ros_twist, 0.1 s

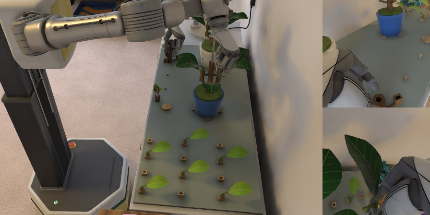R 688 -195 313, -23 -14 -96, 58 -82 -2, 0, tips 17 39 133, 18 61 136, 7 48 69, -11 46 60. L 515 287 72, -30 -36 -89, -77 64 0, 23, tips 14 -23 134, 17 -78 136, 7 -47 80, -11 -43 71. Base. Camera 509 -1104 998, -2 73 -68, 100 2 -1

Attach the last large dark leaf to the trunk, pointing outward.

right_twist: {linear: {x: 0.096, y: 0.256, z: 0.032}, angular: {x: 0.02, y: 0.00, z: 0.83}}
right_gripper: {position: 0.000}
right_thumb: {thumb_x: 0.000, thumb_y: 0.000, thumb_z: 0.000}
right_index: {index_x: 0.000, index_y: 0.000, index_z: 0.000}
right_middle: {middle_x: 0.000, middle_y: 0.000, middle_z: 0.000}
right_ring: {ring_x: 0.000, ring_y: 0.000, ring_z: 0.000}
left_twist: {linear: {x: 0.000, y: 0.000, z: 0.000}, angular: {x: 0.00, y: 0.00, z: 0.00}}
left_gripper: {position: 0.023}
left_thumb: {thumb_x: 0.000, thumb_y: 0.000, thumb_z: 0.000}
left_index: {index_x: 0.000, index_y: 0.000, index_z: 0.000}
left_middle: {middle_x: 0.000, middle_y: 0.000, middle_z: 0.000}
left_ring: {ring_x: 0.000, ring_y: 0.000, ring_z: 0.000}
cmd_vel: {linear: {x: 0.000, y: 0.000}, angular: {z: 0.00}}
